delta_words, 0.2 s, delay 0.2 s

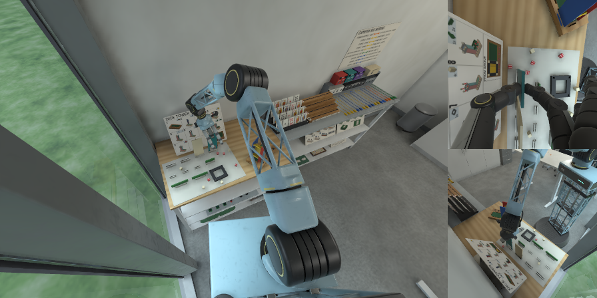R -86 888 798, 27 96 2, 40 -10 -91, 0, tips 0 -12 175, 30 119 161, 0 10 177, -30 119 162. Camera 1087, 0 80 60, 100 0 0

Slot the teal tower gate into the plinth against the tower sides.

R up 8t500527485i500487508m500458472r500488509
